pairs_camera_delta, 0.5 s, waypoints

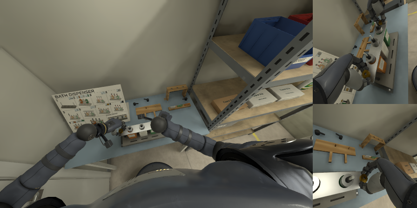R 34 119 679, 0 58 82, 36 -76 54, 21, tips 14 29 125, 23 65 126, 6 66 126, -10 42 57, -22 41 51. L -222 168 646, 0 57 82, -57 67 -47, 20, tips 15 -30 124, 24 -65 125, 6 -65 125, -10 -42 57, -22 -40 52. Base. Camera 763, 0 -57 -82

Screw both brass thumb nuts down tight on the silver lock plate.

R: position x=-4 y=+0 z=+0 rotation rx=+0.0 ry=-5.9 rz=-8.4 grip=+9 thumb thumb_x=-1 thumb_y=-5 thumb_z=+0 index index_x=+1 index_y=+5 index_z=+0 middle middle_x=+0 middle_y=+5 middle_z=+0 ring ring_x=+0 ring_y=-1 ring_z=+1 little little_x=+0 little_y=-1 little_z=+1 | L: position x=-1 y=+0 z=+0 rotation rx=+0.0 ry=-6.7 rz=-9.8 grip=+7 thumb thumb_x=+0 thumb_y=+4 thumb_z=+0 index index_x=+0 index_y=-4 index_z=+0 middle middle_x=+0 middle_y=-4 middle_z=+0 ring ring_x=+0 ring_y=+0 ring_z=+1 little little_x=+0 little_y=+0 little_z=+1 | base forward=+0 left=+0 turn_left=+0.0
